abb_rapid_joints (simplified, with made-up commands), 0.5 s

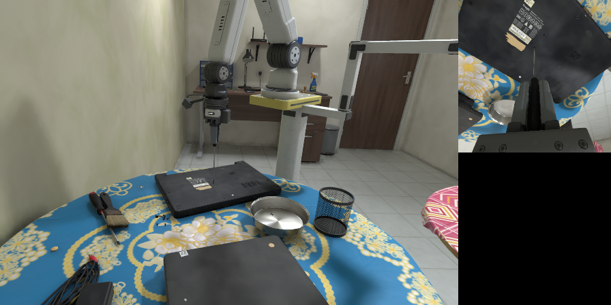R joints 2 29 134 0 17 -119, 415 -12 174, 0 0 -100, -89 -45 0, 11. Camera 924 524 401, -69 -64 -34, -69 72 4
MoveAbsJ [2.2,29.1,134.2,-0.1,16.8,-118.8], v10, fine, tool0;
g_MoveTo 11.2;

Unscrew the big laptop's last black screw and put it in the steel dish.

MoveAbsJ [2.2,29.2,133.9,0.0,16.9,-63.3], v10, fine, tool0;
g_MoveTo 0.0;
